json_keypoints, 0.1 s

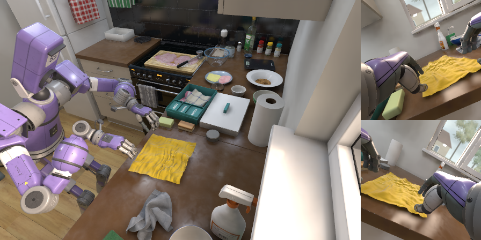R 530 -55 66, 52 8 -85, 85 -12 51, 32, tips 15 23 124, 21 71 126, 4 71 125, -12 71 122. L 552 109 64, 46 -29 -84, -85 12 -51, 31, tips 15 -24 124, 21 -70 125, 4 -70 125, -12 -70 122. Base. Camera 934 -534 754, -25 71 -66, 96 29 -5
{"right": {"points": [467.4, -65.3, 167.5, 507.6, -51.9, 52.1, 552.3, -58.3, 78.9], "thumb": [14.7, 23.1, 124.0], "index": [20.8, 70.5, 125.5], "middle": [3.9, 70.6, 125.4], "ring": [-12.2, 70.8, 121.9]}, "left": {"points": [496.9, 143.5, 165.2, 530.1, 111.7, 51.4, 573.9, 105.7, 77.4], "thumb": [15.1, -23.8, 124.3], "index": [20.7, -69.7, 125.4], "middle": [4.1, -70.4, 125.4], "ring": [-12.2, -70.3, 121.8]}, "base": [0.0, 0.0, 0.000]}

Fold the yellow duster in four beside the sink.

{"right": {"points": [485.1, -65.2, 192.7, 513.2, -54.0, 73.6, 560.4, -60.4, 95.8], "thumb": [14.8, 23.0, 124.0], "index": [20.7, 70.6, 125.5], "ring": [-12.1, 70.8, 121.9]}, "left": {"points": [512.7, 135.6, 191.3, 536.3, 109.9, 73.7, 582.4, 103.5, 95.5], "thumb": [15.0, -24.5, 124.6], "index": [20.5, -69.4, 125.5], "middle": [4.2, -70.5, 125.3], "ring": [-12.2, -70.4, 121.8]}, "base": [0.2, 0.0, 0.000]}
